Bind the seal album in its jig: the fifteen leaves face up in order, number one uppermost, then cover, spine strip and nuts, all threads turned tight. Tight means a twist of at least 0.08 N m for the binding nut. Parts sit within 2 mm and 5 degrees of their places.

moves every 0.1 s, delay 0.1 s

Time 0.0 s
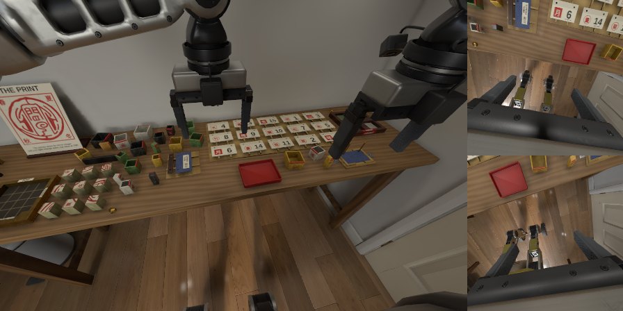C546 R557548303500600500599500514110e614487259 L489551320500600500599500514110e423508294 E492546

hold
R501500500500501500500
R503501500500503500500
R507502501500507501500
R511504501500513501500
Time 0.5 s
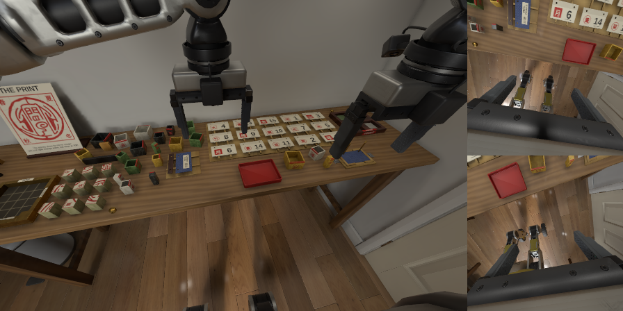C546 R558549303500600500599500511110e614488258 L489551320500600500599500514110e423508294 E492546

R514505501501518501500
R517508500500522502500
R518511499499526502500
R518514499499529503500e514530492
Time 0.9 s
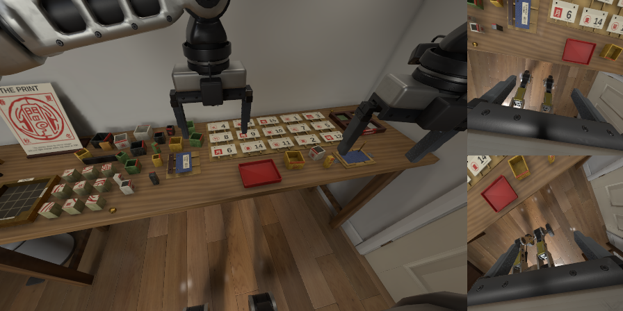C546 R564552303497600500598503482110e618494255 L489551320500600500599500514110e423508294 E492546

R516517499498531503500e515536493
R512521499497533503500e513539497
R507524499496533503500e510540500
R501526499495532503500e508542503
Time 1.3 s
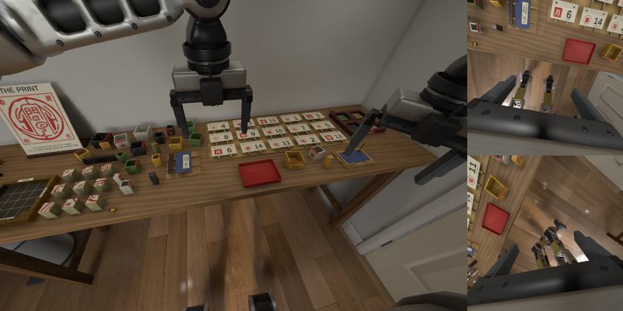C546 R570559303492600499579506440110e624508252 L489551320500600500599500514110e423508294 E492546

R495526499494531502500e504543510
R489526500494530501500e499543515 Le500501500
R483525502494528500500e496541520
R479522503495525499500e491536525
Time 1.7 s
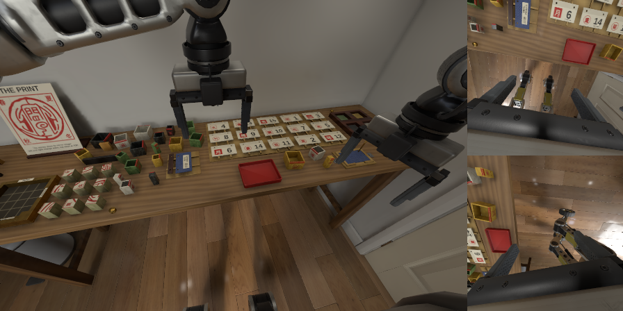C546 R567571303488599495545501411110e626527256 L489552320500600500599500514110e423508294 E492546

R476519503496523498500e488531527
R474516504497521497500e485528529
R474513504499518496500e483523529
R475510504500516495500e482517529
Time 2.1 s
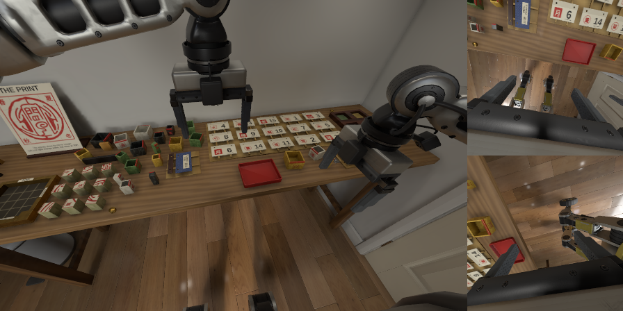C546 R557578305490599494514495401110e621541267 L489551320500600500599500514110e423508294 E492546

R477507504501514495500e481513528
R480505504502512495500e483507525
R483504503503509495500e485504521
R486502503503507496500e488502517
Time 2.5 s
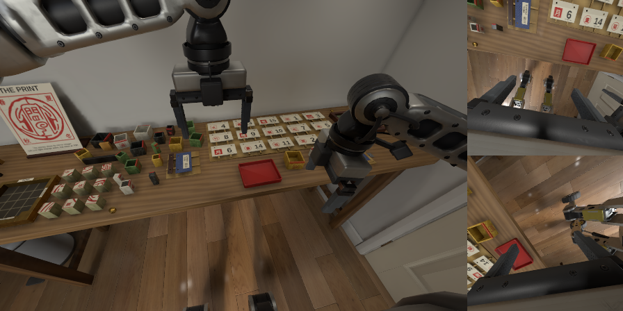C546 R548581306497600497494497400110e614546279 L489551320500600500599500514110e423508294 E492546

R490501502502506498500e490501512
R494500501501504499500e495501507
hold
R499500500
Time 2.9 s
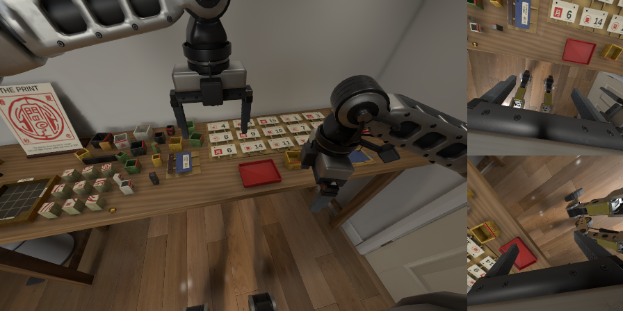C546 R544582307500600500487500401110e610547285 L489551320500600500599500514110e423508294 E492546

hold
hold
R500500500500500500461 L498501499
L490504495
R500501500e501495500 L479508490
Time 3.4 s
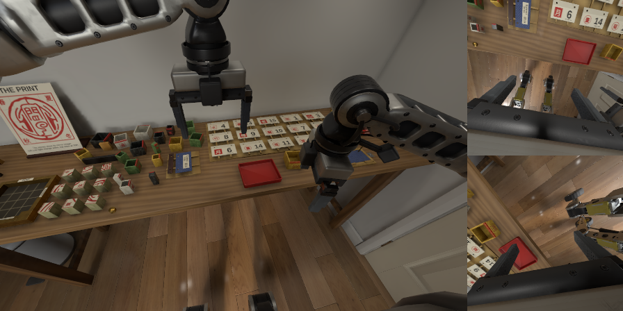C546 R544582307500600500487500401081e609547285 L487552319500600500599500514110e421508293 E492546

L466513484
L457517480
L454519478e454511477
L453518477e454510472
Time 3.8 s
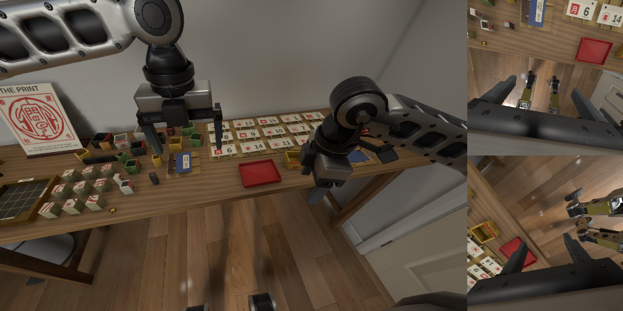C546 R544582307500600500487500401071e610546285 L473558313500600500599500514110e409512289 E492546

L453518477e457512469
L453519477e459513465
L453519477
L454518477
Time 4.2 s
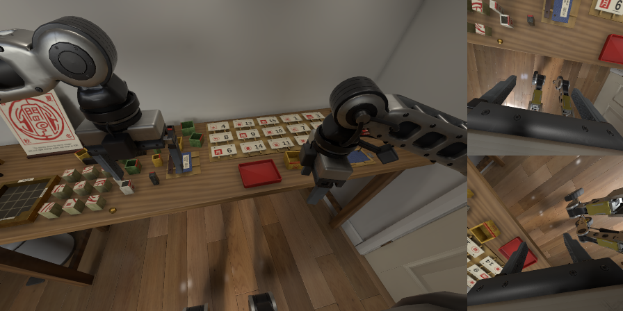C546 R544582307500600500487500401071e610546285 L453566303500600500599500514110e390517275 E492546

L454518478
L453518478
L453518478
L454518477
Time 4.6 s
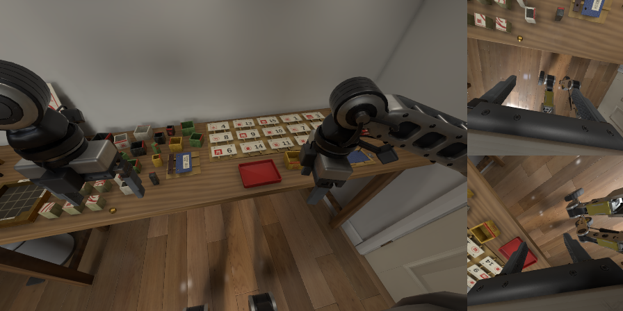C546 R544582307500600500487500401071e610546285 L433574293500600500599500514110e375523255 E492546

L457517479
L461515481
L471512486
L481508491
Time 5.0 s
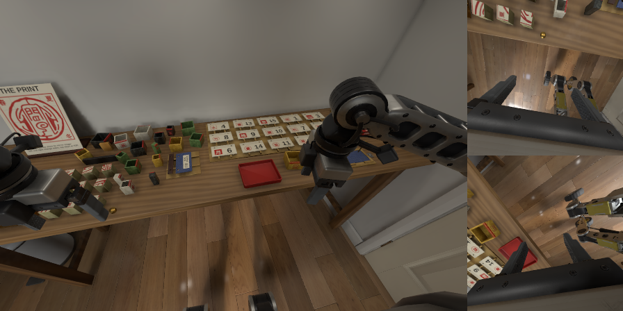C546 R544582307500600500487500401071e610546285 L416581285500600500599500514110e369527232 E492546

L491503496
L497501499
hold
hold
B500500496
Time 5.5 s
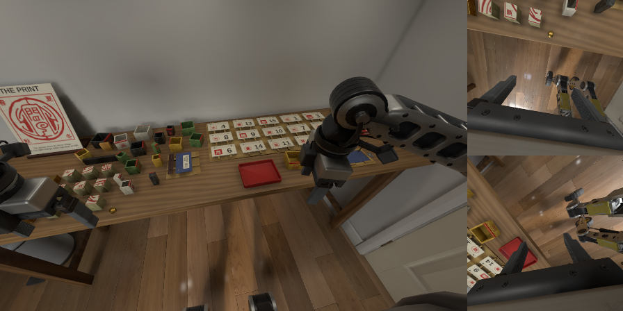C546 R544582307500600500487500401071e610546285 L412582283500600500599500514110e369527226 E492546

B500500484
B500500466
R501500500 B500500450
R502500499 L501499501 B500500439
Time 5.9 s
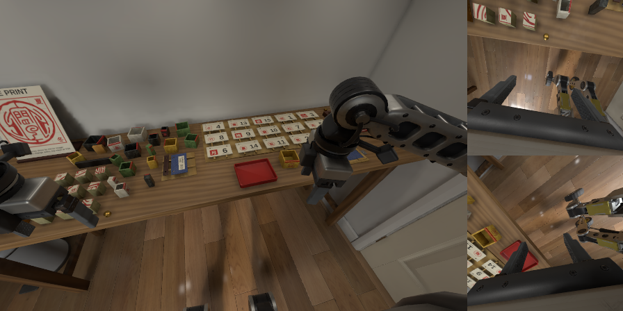C546 R544582307500600500487500401071e611546282 L412582283500600500599500514110e369527229 E492546

B500500433
L500500501 B500500433
B500500439
B500500450
